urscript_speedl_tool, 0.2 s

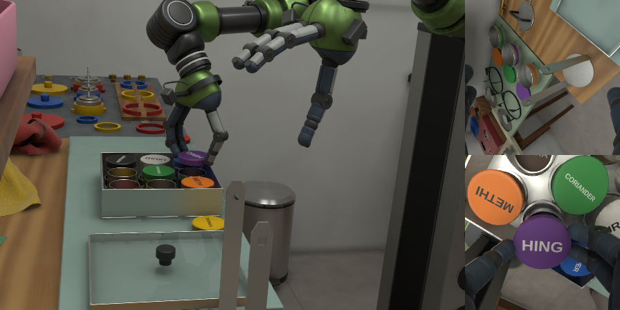R -46 358 1144, -2 100 1, -81 -2 59, 50, tips 0 -35 145, 12 32 146, -12 33 146. L 70 171 783, -54 72 -43, 57 69 44, 126, tips 0 75 145, 12 -74 147, -12 -74 147. Base. Camera 457, 2 30 95, 100 -7 0

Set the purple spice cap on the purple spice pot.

speedl(in_tool([0.003, 0.006, 0.059, 0.01, -0.02, 0.00]), a=5) # right
rq_move(184) # right
set_thumb([0.000, 0.000, 0.000]) # right
set_index([0.000, 0.000, 0.000]) # right
set_middle([0.000, 0.000, 0.000]) # right
speedl(in_tool([0.000, 0.000, 0.000, 0.00, 0.00, 0.00]), a=5) # left
rq_move(0) # left
set_thumb([0.000, 0.000, 0.000]) # left
set_index([0.000, 0.000, 0.000]) # left
set_middle([0.000, 0.000, 0.000]) # left
set_base([0.000, 0.000, 0.00])
